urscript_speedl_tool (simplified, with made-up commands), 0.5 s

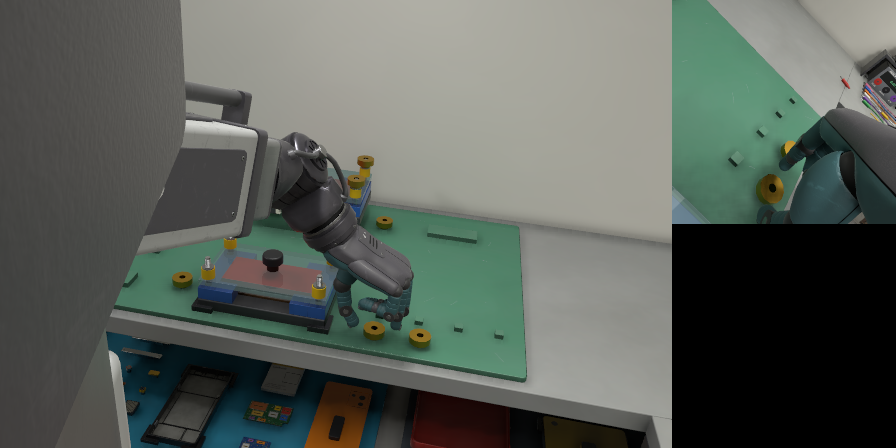R 76 500 685, 0 100 0, 100 0 -6, 20, tips 15 20 122, 15 74 123, 6 36 87, -9 31 79, -19 32 71. Base. Camera 536, 3 47 88, 100 -5 0

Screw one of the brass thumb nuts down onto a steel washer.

speedl(in_tool([0.001, 0.001, 0.021, -0.01, -0.01, 0.00]), a=5)
rq_move(233)
set_thumb([-0.002, 0.012, 0.000])
set_index([0.000, -0.020, -0.002])
set_middle([0.000, 0.000, 0.000])
set_ring([0.000, 0.000, 0.000])
set_little([0.000, 0.000, 0.000])
set_base([0.000, 0.000, 0.000])
